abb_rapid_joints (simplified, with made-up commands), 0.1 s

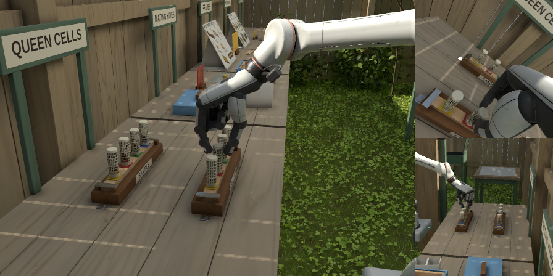R joints 26 -12 111 9 55 -53, 542 -141 113, 4 0 -100, 100 3 4, 12, tips 21 43 177, 22 89 178, 9 64 91, -14 60 82, -31 59 74. Torso joints 301. Camera 365 719 471, 21 -91 -36, -97 -23 0
MoveAbsJ [26.0,-11.8,110.9,8.6,55.2,-53.1], v10, fine, tool0;
g_MoveTo 12.5;
Set_thumb [21.4,42.7,176.6];
Set_index [22.1,89.2,178.4];
Set_middle [9.4,63.7,91.3];
Set_ring [-14.1,59.7,81.8];
Set_little [-30.8,58.9,74.1];
Set_torso [300.9];

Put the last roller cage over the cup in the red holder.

MoveAbsJ [26.0,-11.9,110.1,8.0,56.4,-52.9], v40, fine, tool0;
g_MoveTo 21.5;
Set_thumb [21.4,34.7,176.6];
Set_index [21.1,97.2,178.5];
Set_middle [9.4,63.7,94.3];
Set_ring [-14.1,57.7,84.8];
Set_little [-30.9,57.9,76.1];
